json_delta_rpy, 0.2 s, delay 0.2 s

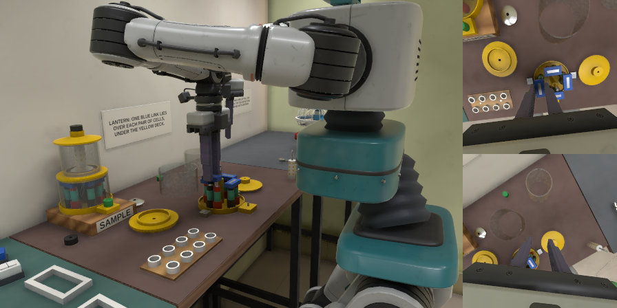R 446 -121 169, 10 -8 -99, -64 -77 0, 41. L 374 43 101, 0 1 -100, 0 -100 -1, 24. Base. Camera -83 741 367, 48 -84 -25, -87 -49 -2

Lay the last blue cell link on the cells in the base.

{"right": {"position": {"x": 5.8, "y": -20.9, "z": -2.8}, "rotation": {"roll": -0.3, "pitch": -0.9, "yaw": 7.5}}, "left": {"position": {"x": -0.1, "y": -0.6, "z": -0.1}, "grip": 0.16}}
